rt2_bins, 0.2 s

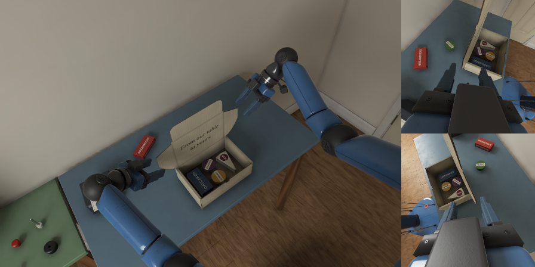R 712 -191 227, 13 65 -75, 98 -22 -1, 56. L 691 202 194, 23 -76 -61, -96 -30 0, 56. Base. Camera 165 273 1000, 55 -27 -79, -53 -84 -8

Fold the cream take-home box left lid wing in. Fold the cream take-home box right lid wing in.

0 131 130 126 129 126 134 103 128 128 128 128 128 128 103 128 128 128
